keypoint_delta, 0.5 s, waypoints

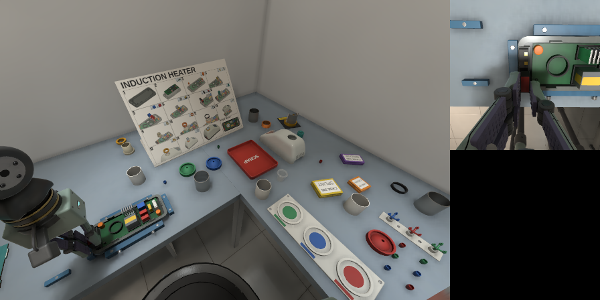R -307 409 135, 0 100 0, 83 0 56, 11. Base. Camera 468, 0 68 73, 100 0 0

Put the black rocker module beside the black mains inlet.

R497504502503499502496499497 B500500500
